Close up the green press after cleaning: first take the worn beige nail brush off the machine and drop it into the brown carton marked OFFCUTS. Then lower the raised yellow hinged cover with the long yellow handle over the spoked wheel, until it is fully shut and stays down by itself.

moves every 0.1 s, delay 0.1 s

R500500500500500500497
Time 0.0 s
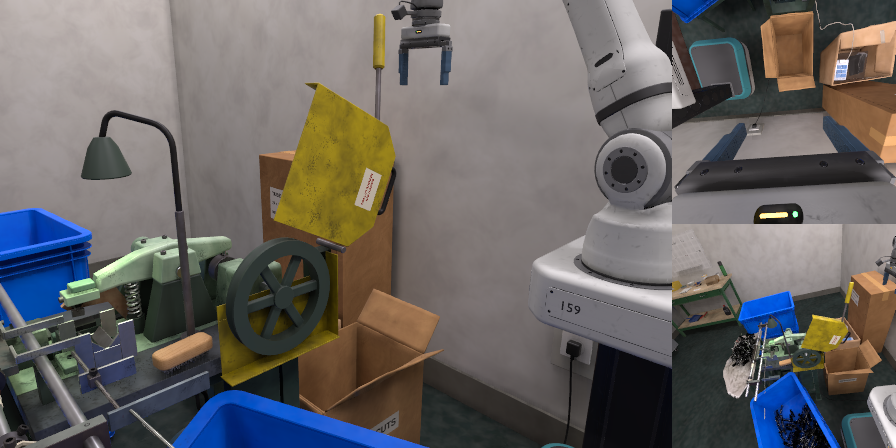C516 R550501556499600500433499574110e592441473

R493500496
R483499490500500500490
R471498483
R462498477500500500493
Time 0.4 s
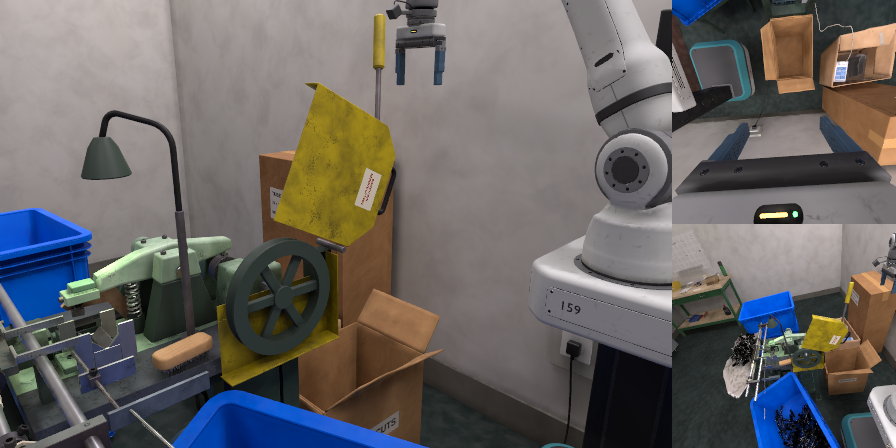C516 R545500553499600500433499574100e591441472

R455499473
R451499470500500500493
R450499469
R451498468500500500493
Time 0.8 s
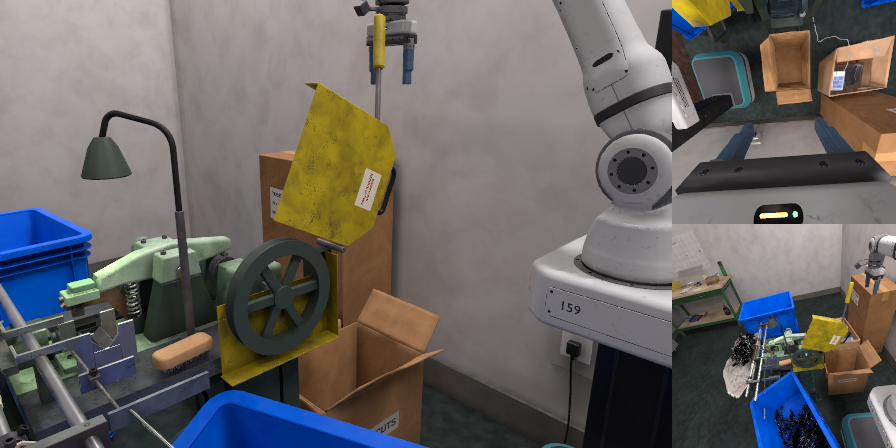C516 R526500542500600500433500574086e585442468

R451499467
R451500467500500501493
R452501466
R453500465500500501493
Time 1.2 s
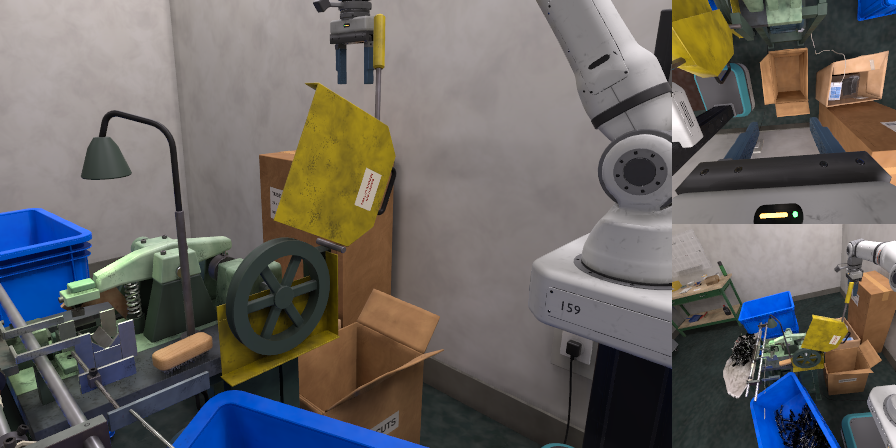C516 R505500528500600501433499574072e576444465

R454501464
R454502463500499500493
R456503462
R457503461
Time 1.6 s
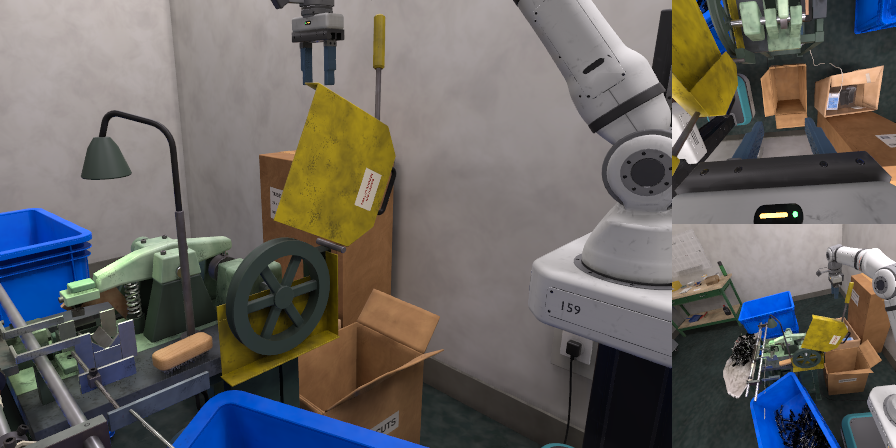C516 R486500512500600501432499574058e566447462

R459504459
R460505457
R463506455501500500500
R466508454501499500497
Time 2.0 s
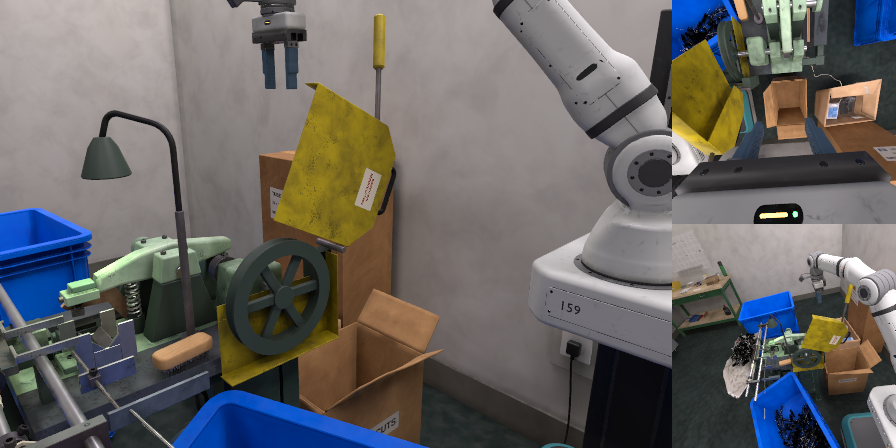C516 R469502495500600501432499574058e555453457

R471510451
R476512449501499500500
R484514447
R492517446501499500500
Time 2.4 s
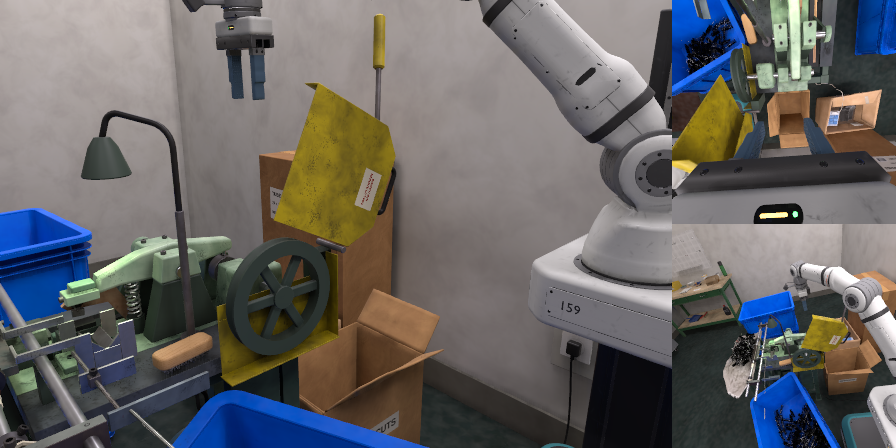C516 R457507474500600503431498573055e547457449

R499519446501498500500
R503520446501498500500
R504522446502498500500
R503524447
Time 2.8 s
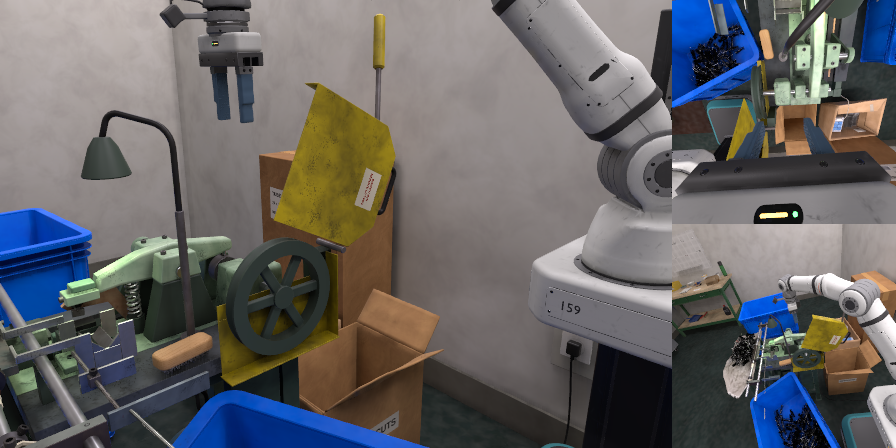C516 R457515451501600505430497571055e549453439

R501527448501498500500
R500529450501498500500
R497533454502498500500
R492537458502497500500
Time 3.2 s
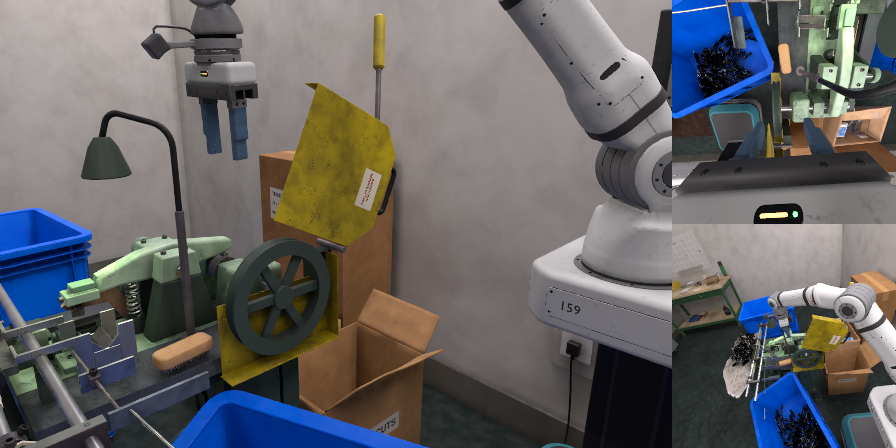C516 R457527429501600508428495569055e549453429

R486543466501497499500
R482547474500497499500
R478550485500497500500
R475551493500497500500
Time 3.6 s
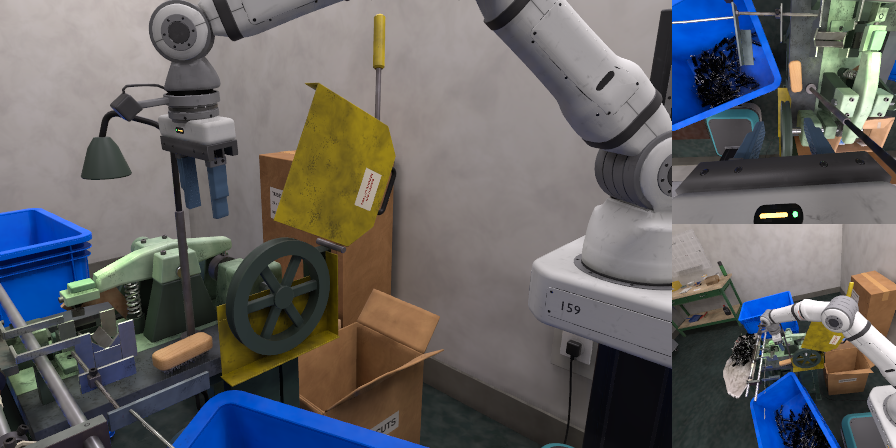C516 R450548416501600510425495566055e538464421

R474551502499498500500
R473551508498498500500
R476548511498499500500
R481544510
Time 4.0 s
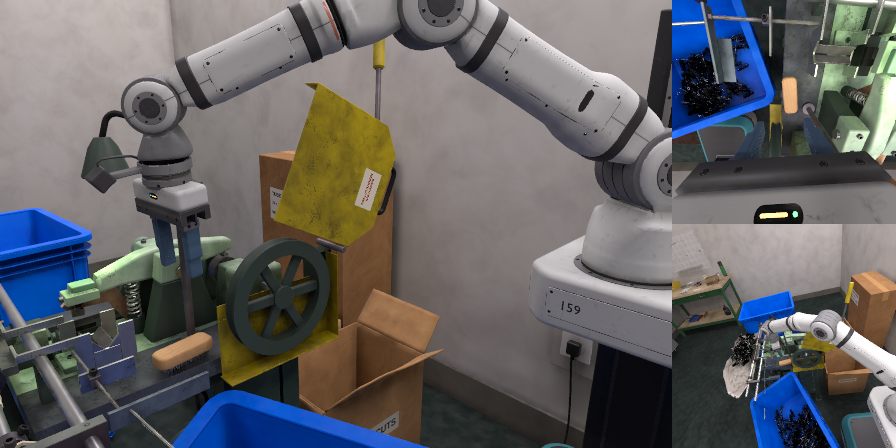C516 R440567417502600508423496564055e529477421

R488536508499499500500
R494527505
R498516503
hold
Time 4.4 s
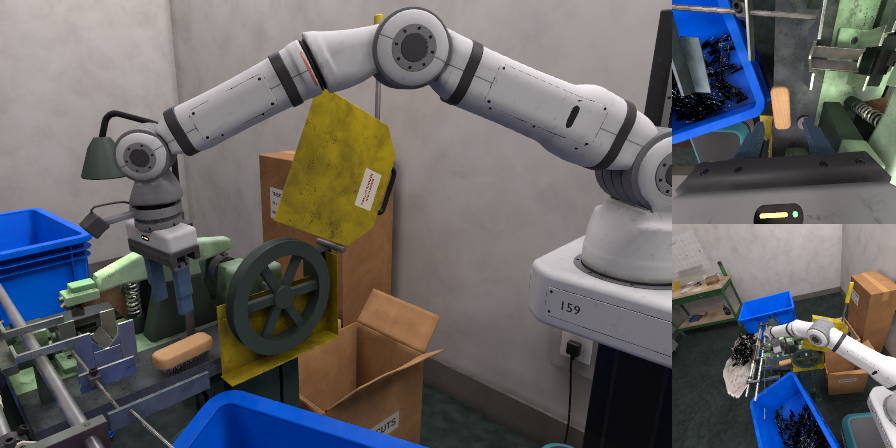C516 R436581420503600507423497563055e522489423

hold
R500499500
hold
R502507499
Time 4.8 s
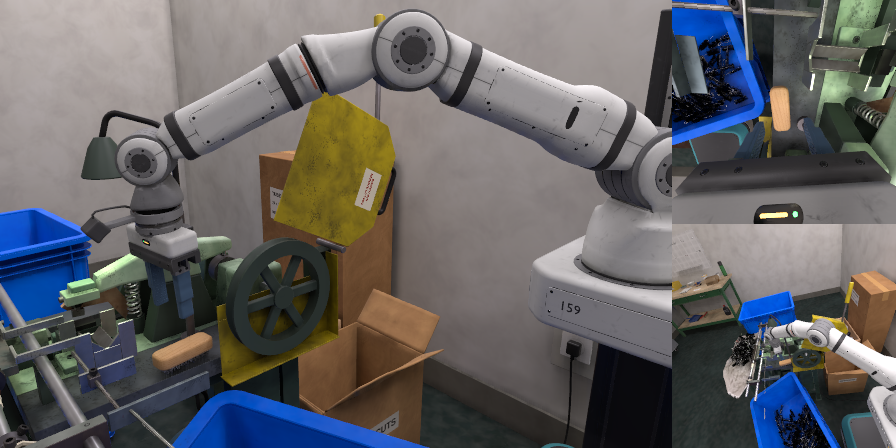C516 R436582420502600507423497563055e521490423

R505519499
R506530500500501499500
R504534502
R502530503
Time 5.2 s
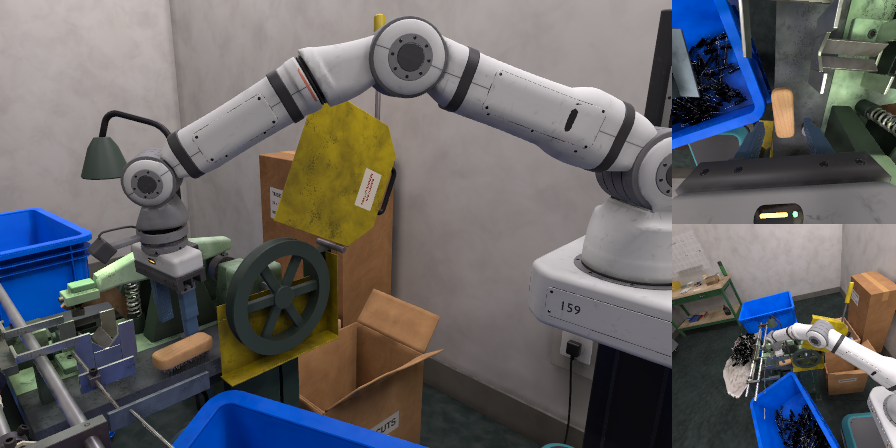C516 R438590420503600507423498564055e521492423

R501523502500500500471
R500515501
R500508501
R500503501
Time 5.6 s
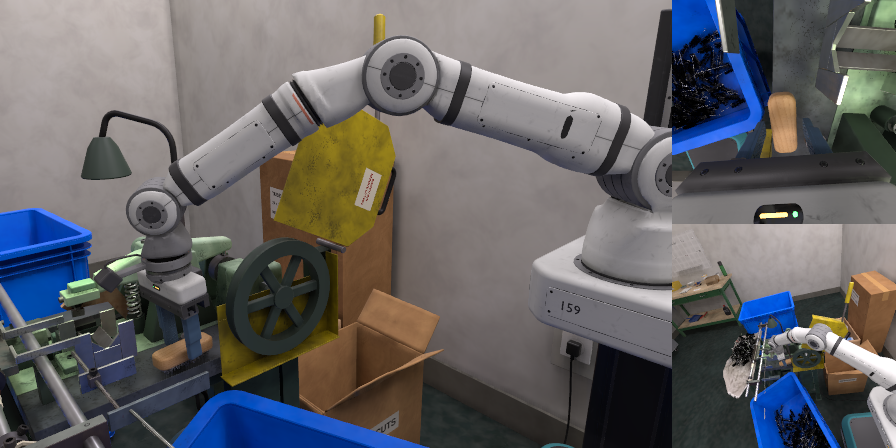C516 R438599421503600507423498564047e519498423

hold
hold
hold
hold
R500489496
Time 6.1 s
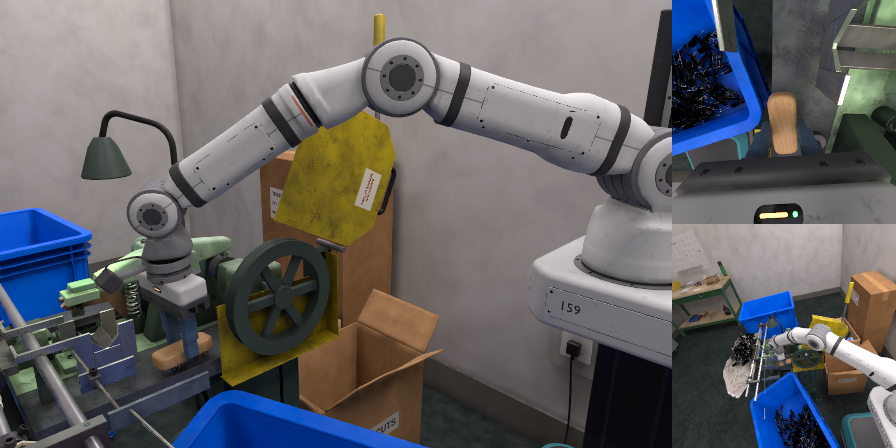C516 R438600421503600507423498564035e518498423

R500476493
R500461488
R500453486
R499455487
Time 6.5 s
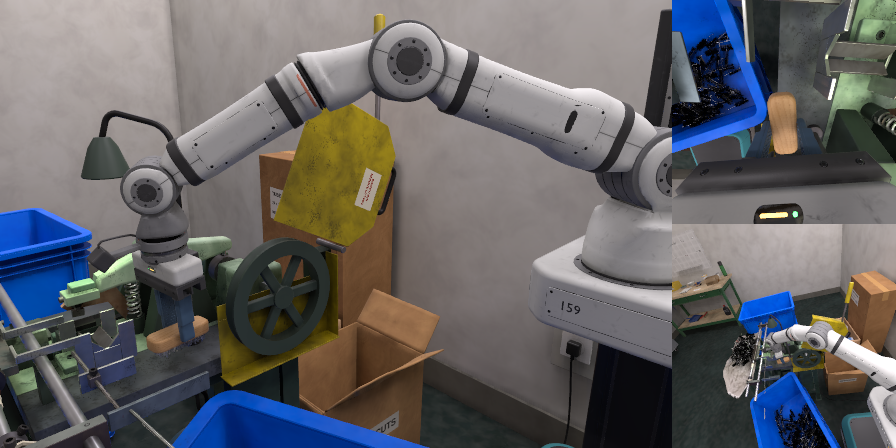C516 R438588417503600507423498564035e520493422

R499464490
R500480494
hold
hold
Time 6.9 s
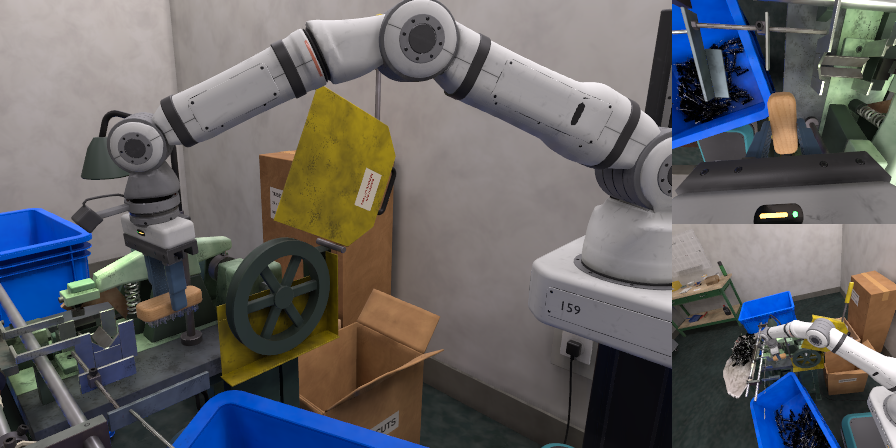C516 R438576414503600507423498564035e523487420

hold
R509494495501502500500
R519488490501504500500
R531481485500506500500
R540478485500508500500
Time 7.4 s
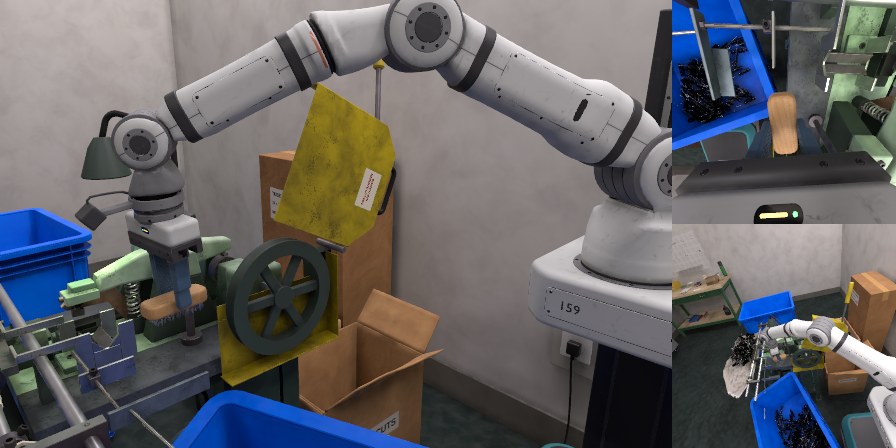C516 R441574412503600508425497566035e526482418

R547476487500509499500
R551476491500510499500
R553479497500511499500
R554481503500511500500
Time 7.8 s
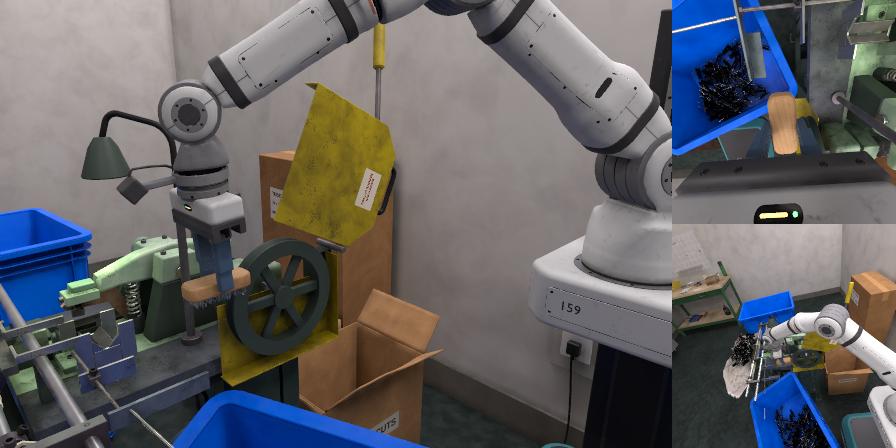C516 R459565406504600507434497575035e539464417

R554483509500511500500
R554485515500510500500
R553488520500510500500
R552489524500510501500
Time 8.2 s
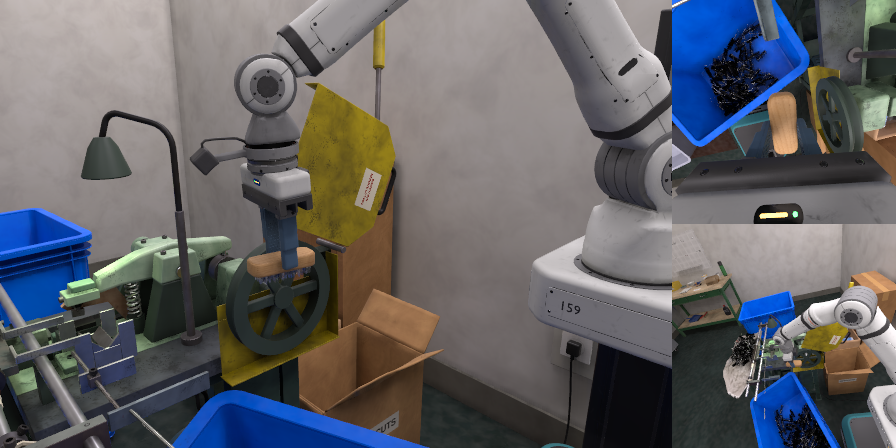C516 R482558409504600507446497584035e556448420

R550491527500510501500
R548493530500510501500
R547494532500510500500
R546495534500511500500
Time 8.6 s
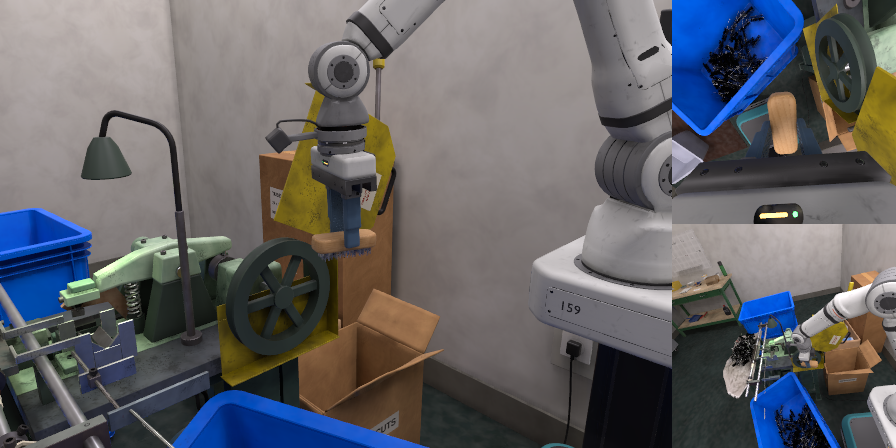C516 R503554420503600506459496591035e574438425

R544496536500511501500
R543497538501511501500
R541498540501511501500
R539499541501510501500
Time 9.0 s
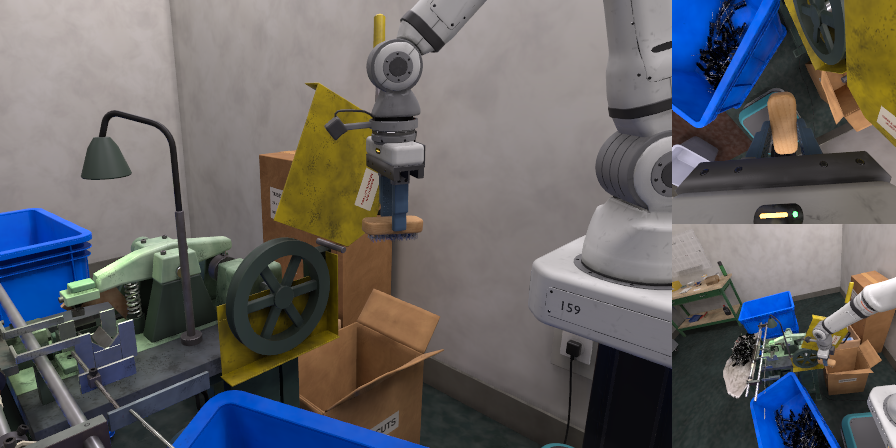C516 R522552435502600505474496596035e590432431

R538500543501510501500
R537501544501511501500
R535502545501511501500
R533503546502511501500
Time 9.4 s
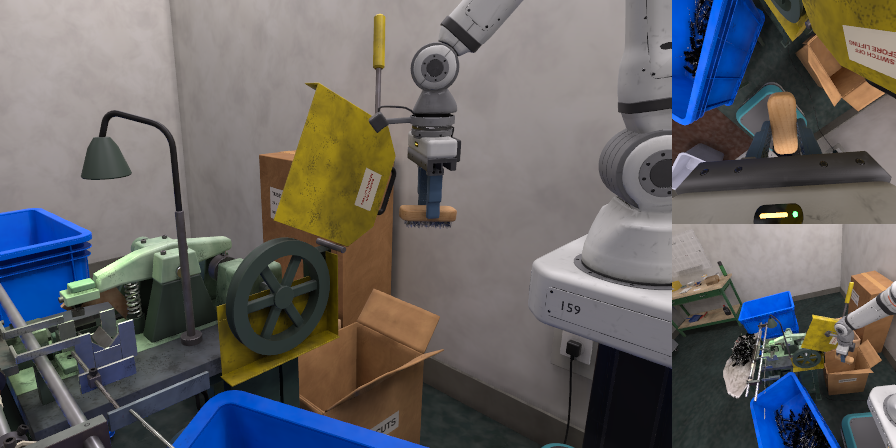C516 R540553455501600505491495600035e605430433

R530506548502512501500
R527509549501512501500
R521514551501512501500
R517520551501512500500
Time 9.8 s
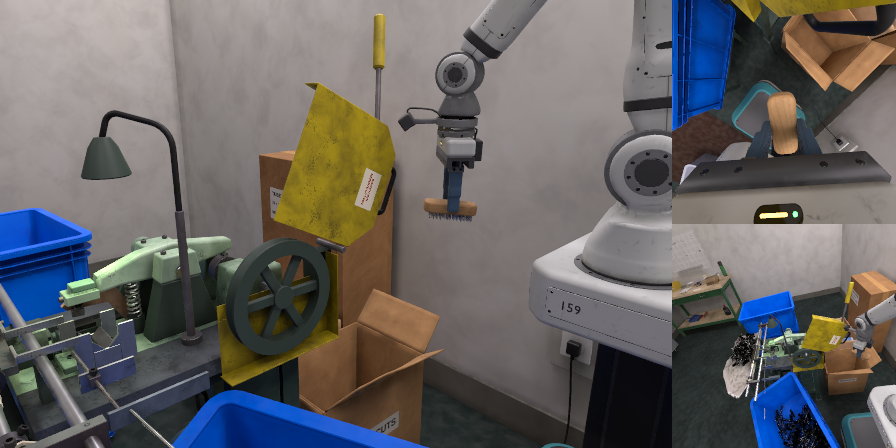C516 R552556475499600506509495599035e605430437

R510526550501513500500
R503530549500513500500
R496534546500512500500
R491537544500511500500
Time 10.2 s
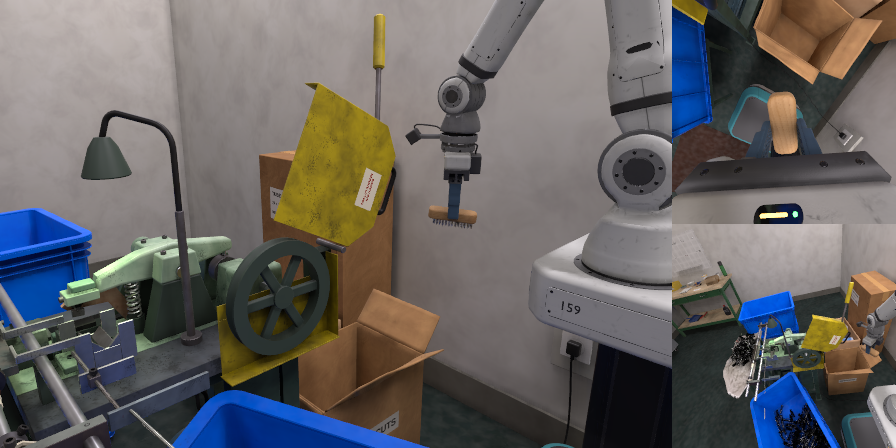C516 R556565493500600505525495597035e596433449

R486540540500510500500
R482542536500510501500
R478543533499510500500
R475544531499509500500
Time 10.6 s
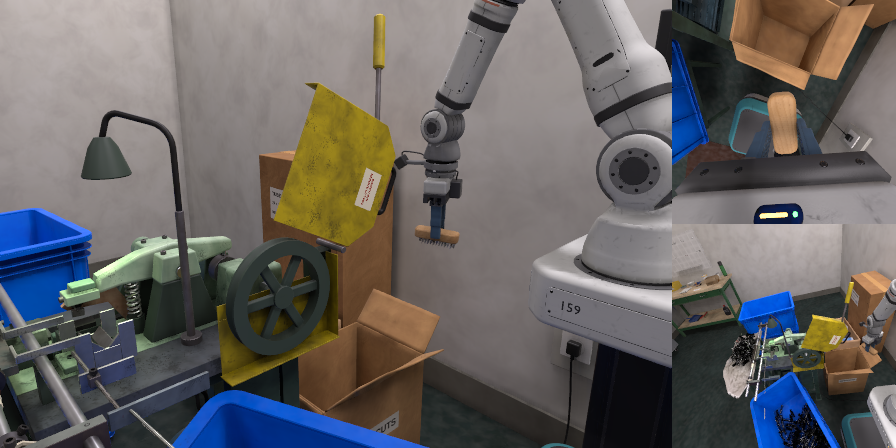C516 R551582509500600504539496592035e581443469

R474545529499508500500
R473544527499508500500
R473544527499508500500
R473545527500508500500
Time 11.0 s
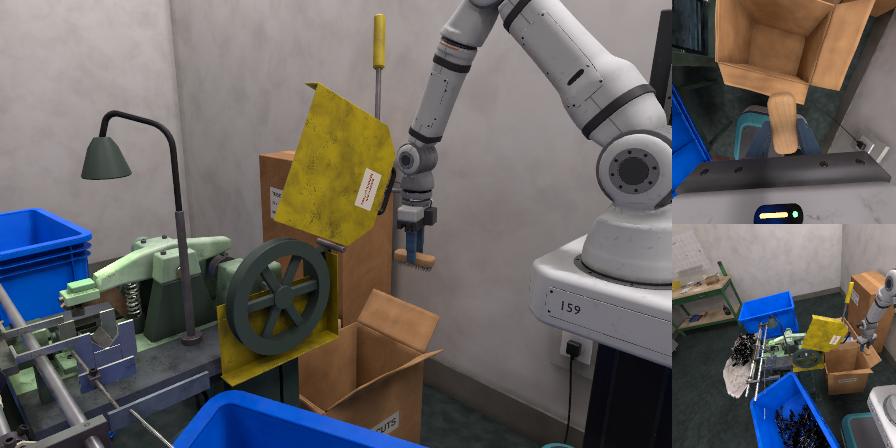C516 R541600521502600502551498586035e568459485

R473545526500508501500
R473545526499509501500
R474545526499509501500
R475546526500508500500
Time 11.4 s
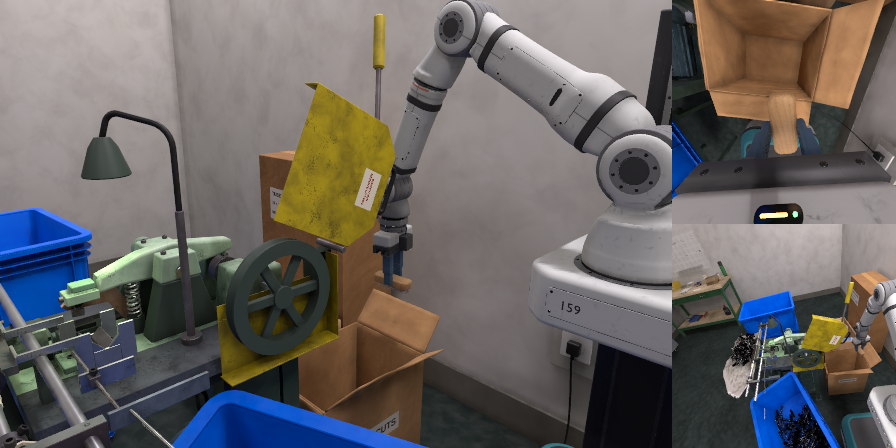C516 R530618532502600500561499579035e558478497

R476547525500508500500
R477548524500508501500
R479550522501508501500
R482550520501508501500
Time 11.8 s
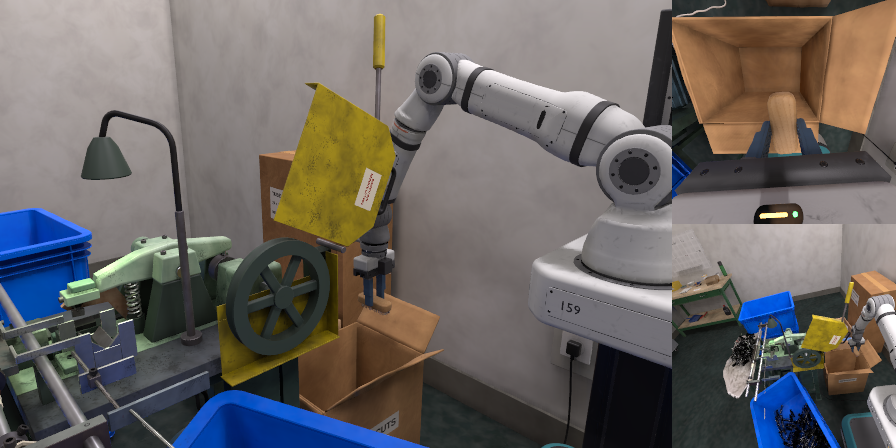C516 R520638542502600499570500571035e552501504

R486548515501506501500
R490543511501504502500
R494534506501502501500
R497524503501501501521
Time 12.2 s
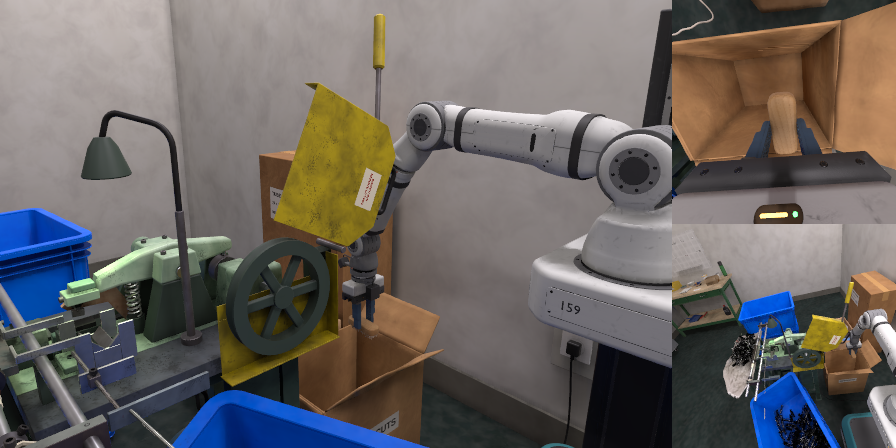C516 R515657549500600499576500565035e549523507

R499514501
R500507500
R500502500500500500500
hold
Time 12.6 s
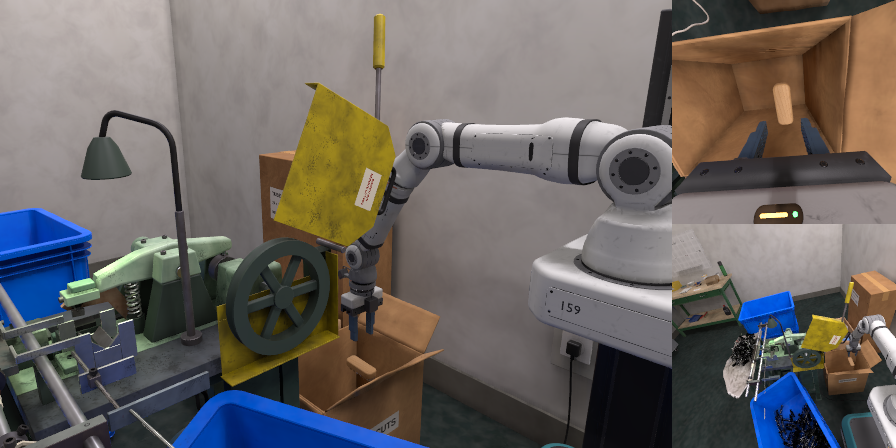C516 R514665549500600500577500564056e549530507

hold
hold
hold
R500488499
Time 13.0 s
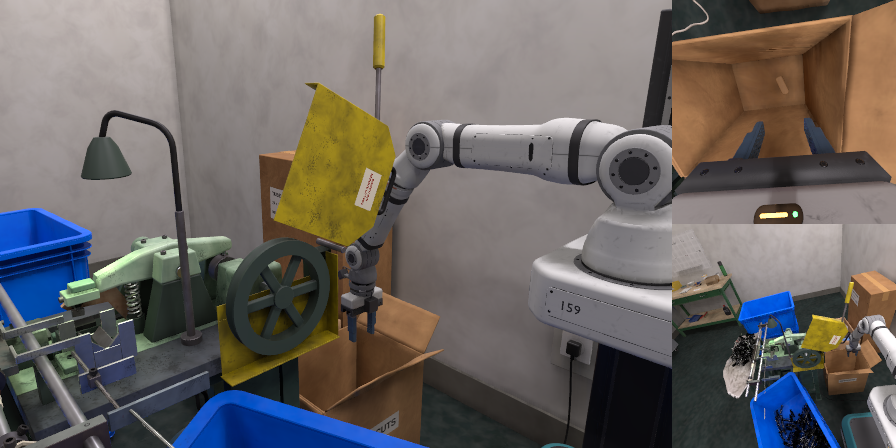C516 R514665549500600500577500564056e549530507

R500474499499499501500
R499459498499497503500
R500452495498496504500
R499445493497495505500
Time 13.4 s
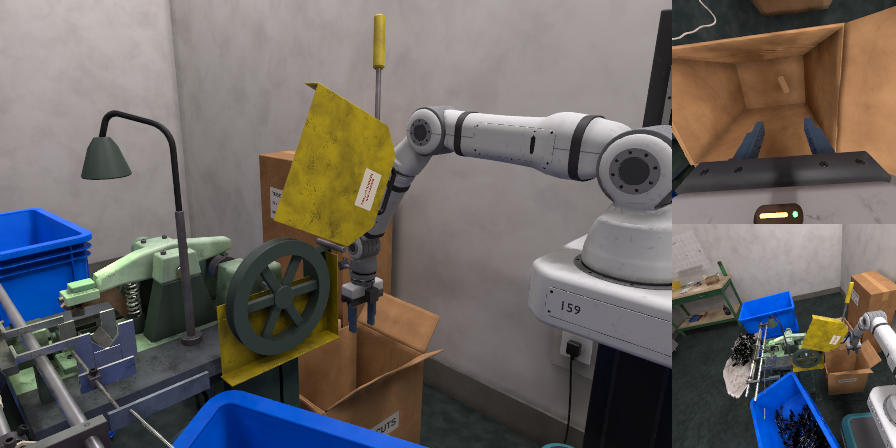C516 R514655549498600499575502566056e550521507

R500443492496494507500
R500442491496493508500
R500441490496492508500
R500441490496492508500
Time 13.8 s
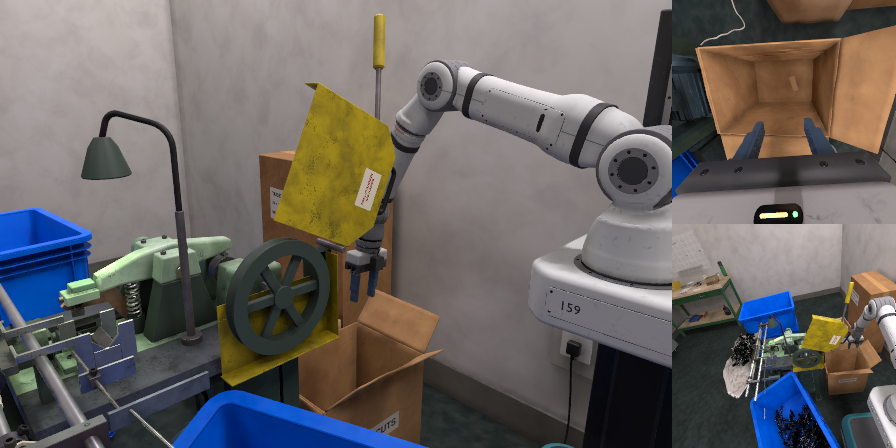C516 R514632546489599495569512571056e555498505

R502442490496492509500
R503442489497493510500
R504442487498493510500
R505442487498493511500
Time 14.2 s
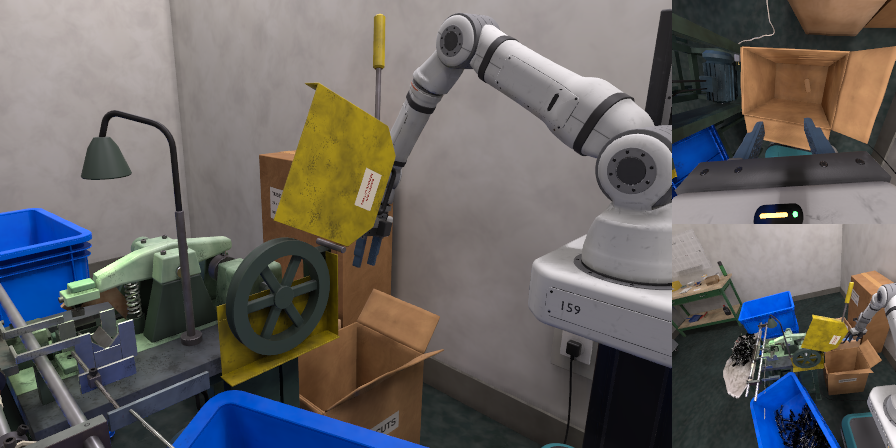C516 R514607541477597489558523578056e563478500

R506442487498492512500
R507443487499493512500
R507443486499493512500
R508443485499493512500
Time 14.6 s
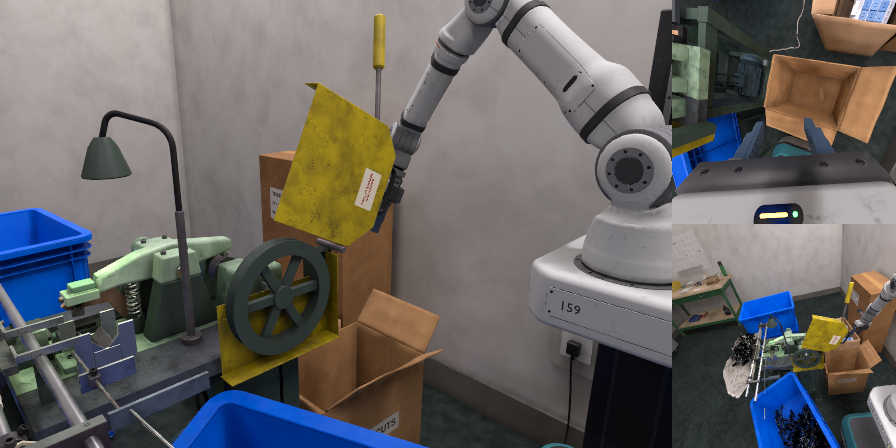C516 R517580535461591484544534583056e576457489

R509443485500494513500
R509443483500494514500
R509443483500494514500
R509443483500493514500
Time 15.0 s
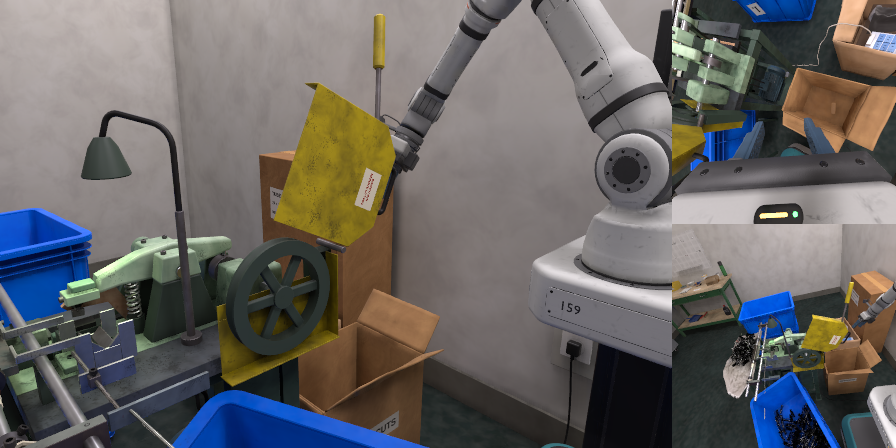C516 R521559529447583481531540587056e585448480

R510443482501494514500
R510444481501494514500
R511444480501494514500
R510444480501494515500
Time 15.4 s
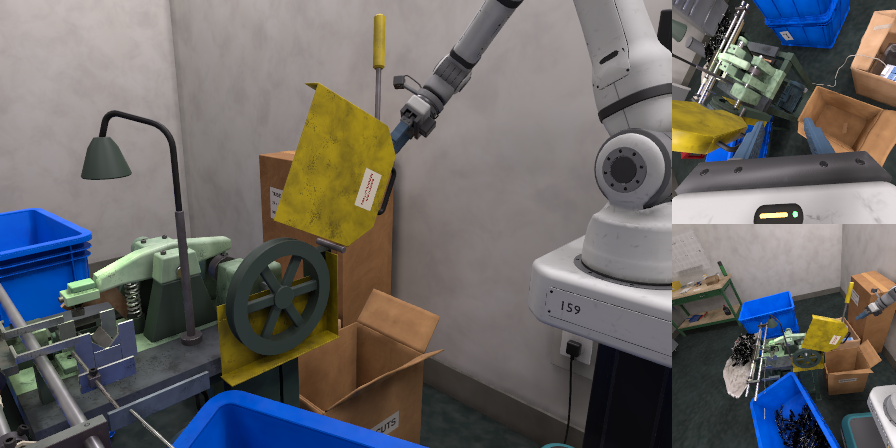C516 R525535522434571477514543589056e596438467

R510444478502494516500
R509444478502494516500
R508444477501494515500
R506444476501495515500
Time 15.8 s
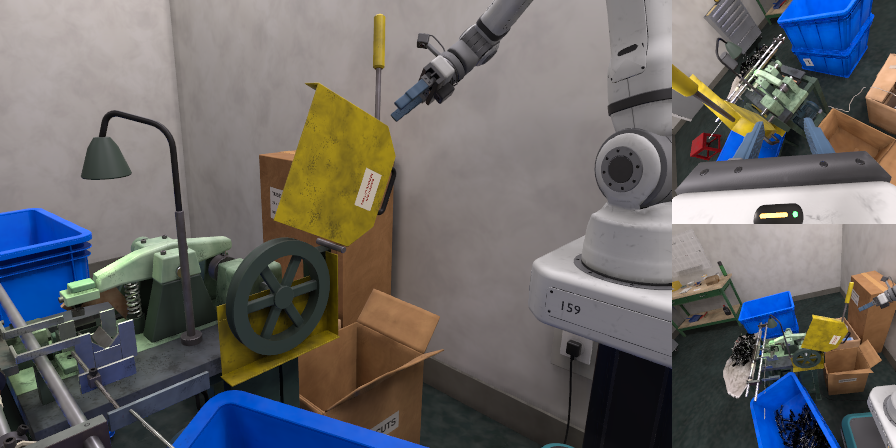C516 R530508512420554472495541591056e606432450

R503445475502495516500
R501450476502495515500
R499457480501495513500
R497467484501497510500
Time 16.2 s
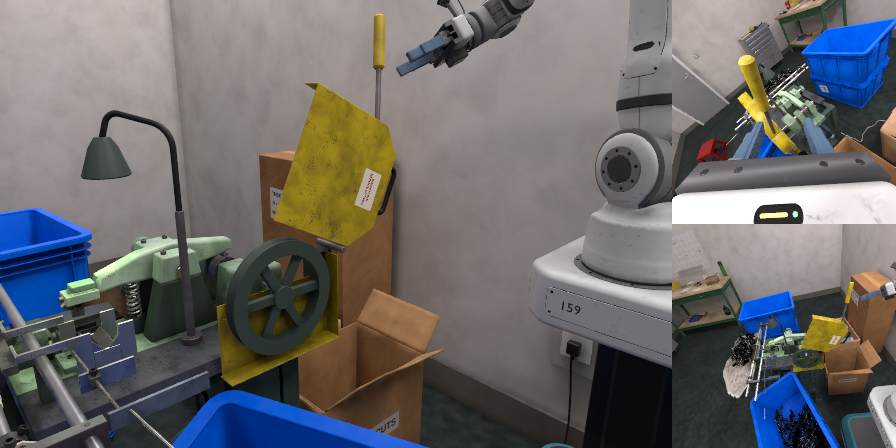C516 R531486502413537468481535592056e611430438

R497477489501498507500
R498488494
hold
hold
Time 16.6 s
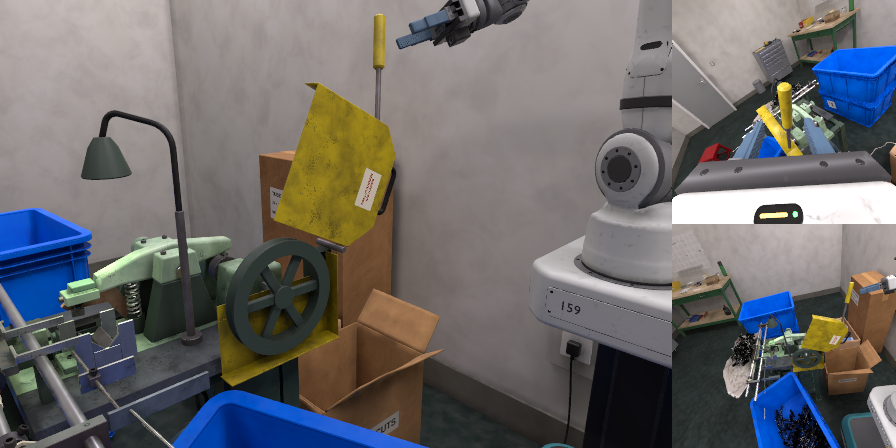C516 R530478498411530466476532591056e612429435

hold
R489505497
R477509494500499500493
R469511491
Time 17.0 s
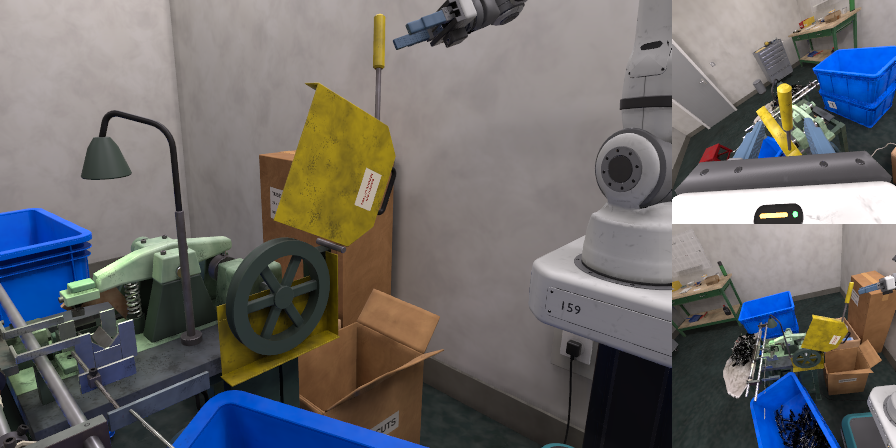C516 R527479497411530465476533591056e612429435

R470510491500500500491
R476508491500500500500
R482506493500500500469
R489503496
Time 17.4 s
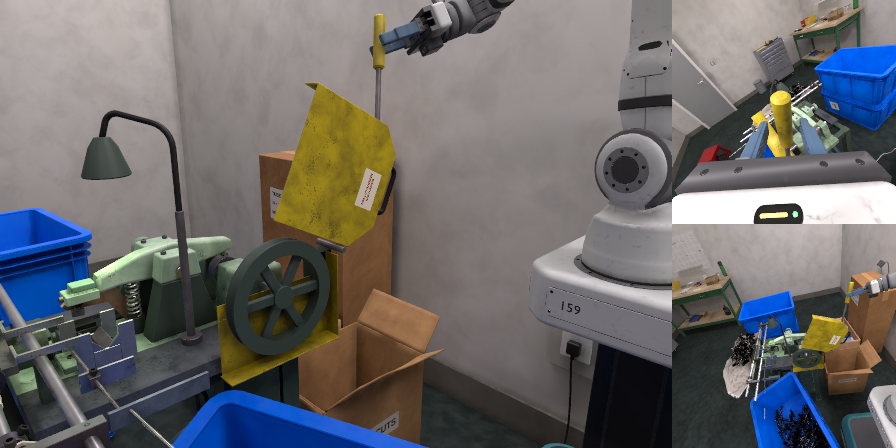C516 R516483493412530464475533591040e609430438

R495501498
hold
hold
R493497493502500499500
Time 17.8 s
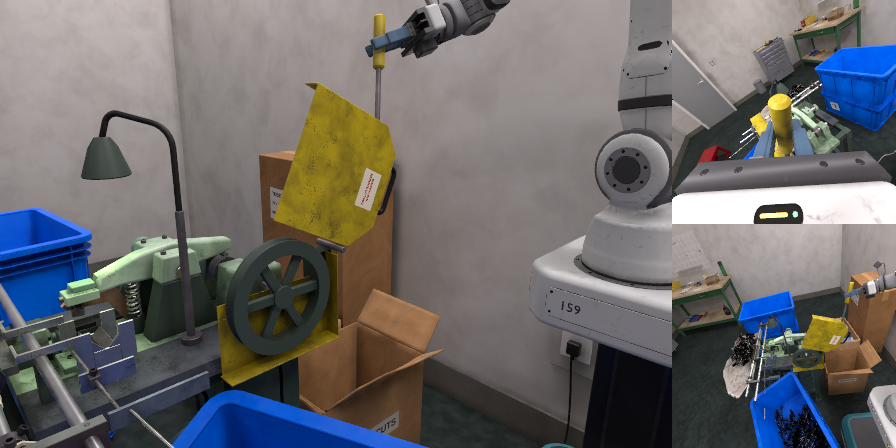C516 R514484493411530465475533591022e609430439

R486494487504501498500
R479492480505501496500
R475491477507501495500
R470491472508501495500
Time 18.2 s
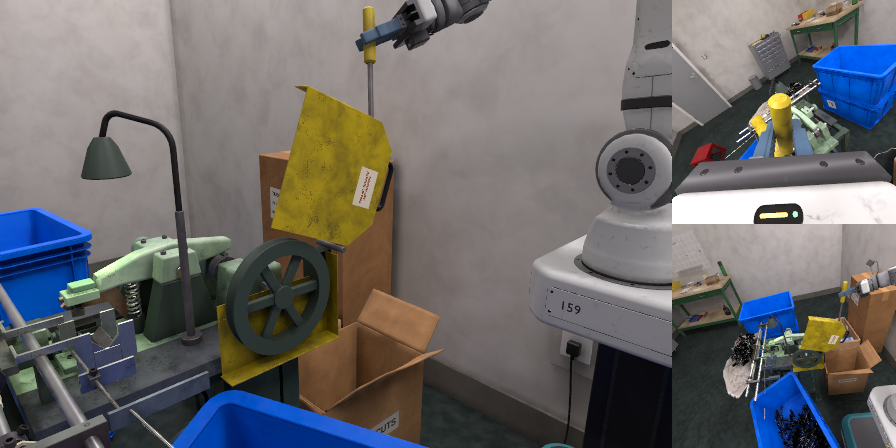C516 R508481487413536467477529593022e610430435

R465492467509501494500
R462494464510501494500
R460497462511501493500
R459500462511500493500
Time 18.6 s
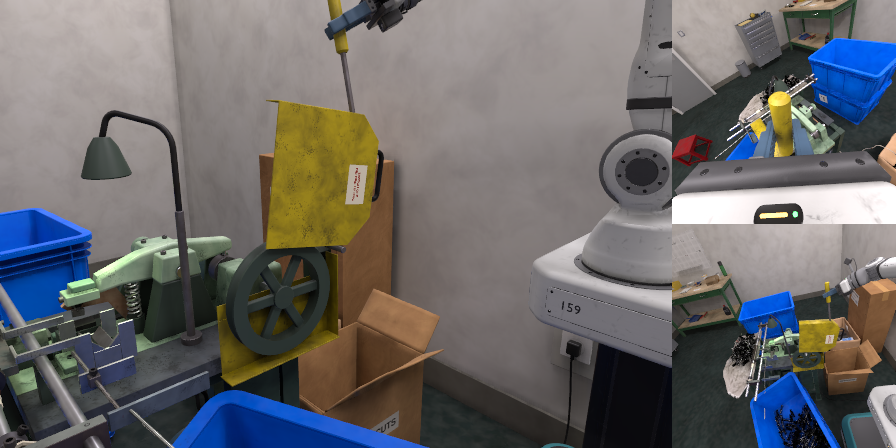C516 R493478473416548474481519596022e612429431

R459503461511500493500
R459507462511500494500
R459510462511500494500
R460513463511499493500
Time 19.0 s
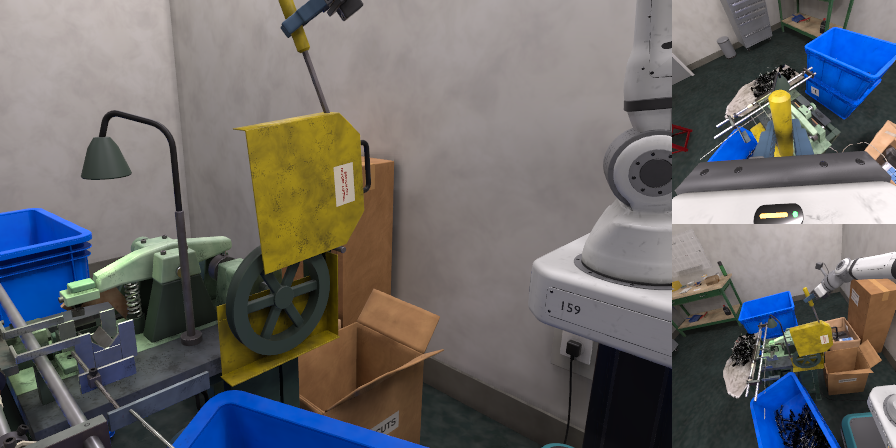C516 R475479458422560484484505598022e608430433

R461517463511499493500
R461520464511499493500
R462523465511499493500
R463526466511499493500
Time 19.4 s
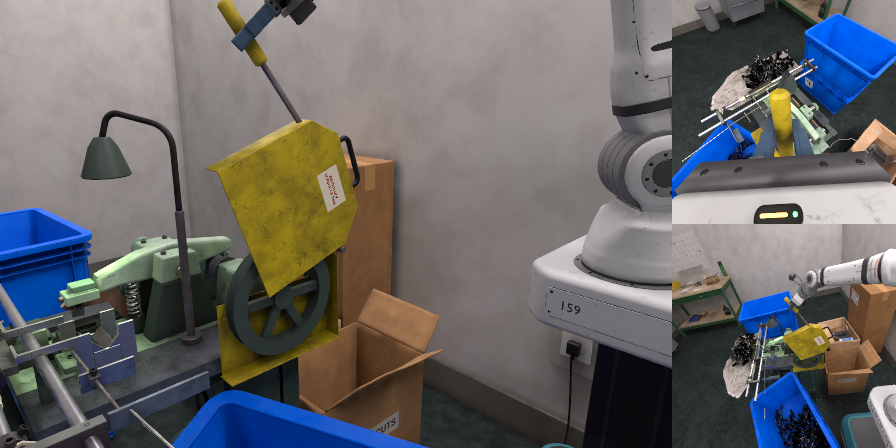C516 R459487442430571494483492598022e594431433

R465529468511499494500
R466532469511498494500
R468534471511498493500
R469537472511498493500
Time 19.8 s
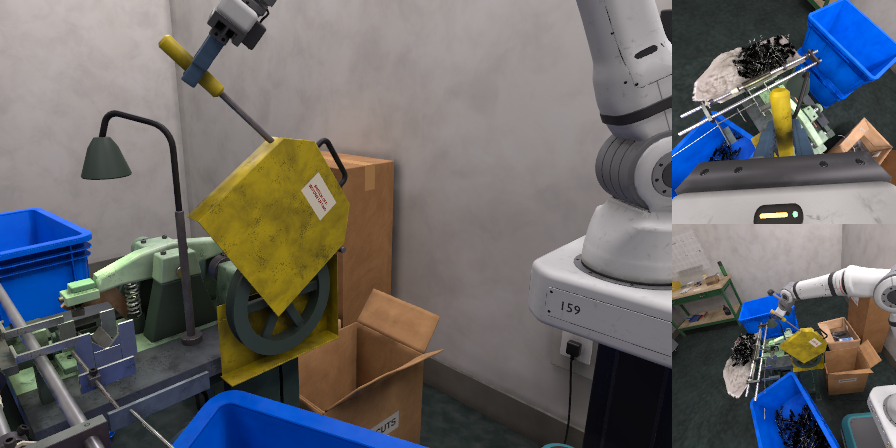C516 R443502427439579506480478595022e570439428

R471540474511498493500
R473542476511498493500
R475544478511498493500
R477546480511497493500
